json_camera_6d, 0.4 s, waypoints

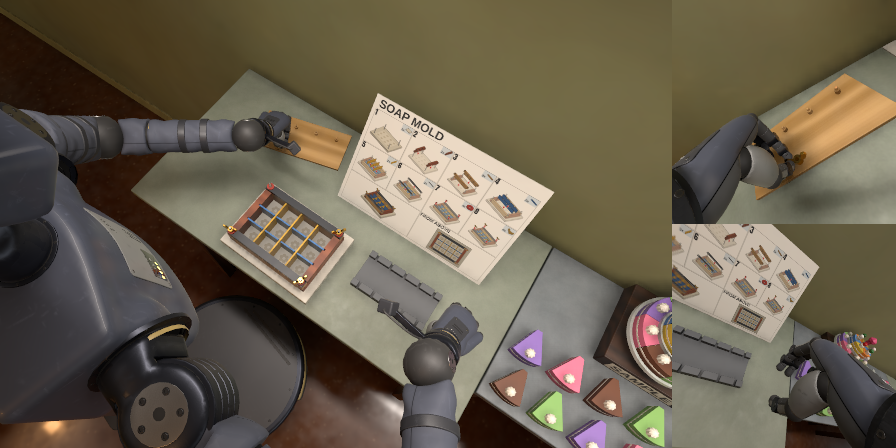R 200 201 843, -1 38 92, 75 -61 26, 36, tips 15 21 125, 24 72 126, 6 72 126, -10 40 66, -21 39 59. L -141 -225 1198, 2 31 95, -35 89 -29, 0, tips 15 -37 124, 17 -51 125, 6 -44 69, -10 -40 61, -21 -40 55. Base. Camera 1054, 1 -38 -93
{"right": {"position": [0.200, 0.201, 0.843], "rotation": [-0.660, -0.698, 0.279, 0.751, -0.607, 0.260], "gripper": 0.036, "thumb": [0.015, 0.021, 0.125], "index": [0.024, 0.072, 0.126], "middle": [0.006, 0.072, 0.126], "ring": [-0.010, 0.040, 0.066], "little": [-0.021, 0.039, 0.059]}, "left": {"position": [-0.141, -0.225, 1.198], "rotation": [0.935, 0.332, -0.126, -0.354, 0.890, -0.287], "gripper": 0.000, "thumb": [0.015, -0.037, 0.124], "index": [0.017, -0.051, 0.125], "middle": [0.006, -0.044, 0.069], "ring": [-0.010, -0.040, 0.061], "little": [-0.021, -0.040, 0.055]}, "base": [0.000, 0.000, 0.000]}

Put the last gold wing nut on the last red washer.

{"right": {"position": [0.201, 0.202, 0.843], "rotation": [-0.660, -0.698, 0.279, 0.751, -0.607, 0.260], "gripper": 0.036, "thumb": [0.015, 0.021, 0.125], "index": [0.024, 0.072, 0.126], "middle": [0.006, 0.072, 0.126], "ring": [-0.010, 0.039, 0.065], "little": [-0.021, 0.039, 0.059]}, "left": {"position": [-0.141, -0.228, 1.177], "rotation": [0.935, 0.332, -0.126, -0.354, 0.890, -0.287], "gripper": 0.000, "thumb": [0.017, -0.047, 0.120], "index": [0.019, -0.041, 0.121], "middle": [0.006, -0.044, 0.065], "ring": [-0.010, -0.040, 0.058], "little": [-0.021, -0.040, 0.053]}, "base": [-0.001, 0.000, 0.000]}
